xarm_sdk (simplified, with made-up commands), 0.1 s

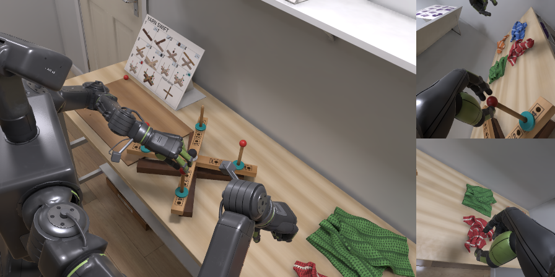R 460 -343 319, -1 0 -100, 100 -4 -1, 22, tips 15 21 124, 15 73 125, 7 44 74, -9 40 66, -21 39 59. L 406 10 214, 49 -14 -86, -52 74 -42, 20, tips 15 -29 124, 25 -66 126, 5 -62 125, -10 -43 56, -22 -41 51. Base. Camera 74 -659 1023, 39 63 -67, 89 -45 9
right.set_servo_cartesian([460.1, -342.6, 319.2, -179.6, 0.0, 87.7])
right.set_gripper_position(195)
right.move_thumb(14.9, 21.2, 124.3)
right.move_index(15.3, 72.5, 125.4)
right.move_middle(6.6, 44.0, 73.8)
right.move_ring(-9.5, 39.8, 66.0)
right.move_little(-21.3, 38.8, 59.4)
left.set_servo_cartesian([406.0, 10.2, 213.6, -153.8, 16.8, -136.8])
left.set_gripper_position(176)
left.move_thumb(15.5, -29.0, 123.8)
left.move_index(24.6, -65.9, 126.2)
left.move_middle(4.7, -62.0, 125.0)
left.move_ring(-10.2, -42.7, 56.1)
left.move_little(-22.2, -41.4, 50.7)
base.move(0.0, 0.0, 0.0)

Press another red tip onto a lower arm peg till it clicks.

right.set_servo_cartesian([460.3, -342.6, 319.1, -179.6, 0.0, 87.7])
right.set_gripper_position(192)
right.move_thumb(15.5, 21.6, 124.4)
right.move_index(15.2, 72.7, 125.4)
right.move_middle(6.6, 44.1, 73.7)
right.move_ring(-9.5, 39.8, 66.1)
right.move_little(-21.5, 38.9, 58.8)
left.set_servo_cartesian([403.1, 11.1, 237.7, -153.8, 16.8, -136.8])
left.set_gripper_position(344)
left.move_thumb(15.5, -20.0, 123.8)
left.move_index(23.6, -73.9, 125.2)
left.move_middle(5.7, -73.7, 125.2)
left.move_ring(-10.2, -40.7, 62.1)
left.move_little(-22.2, -40.4, 53.7)
base.move(0.0, -0.1, 0.0)
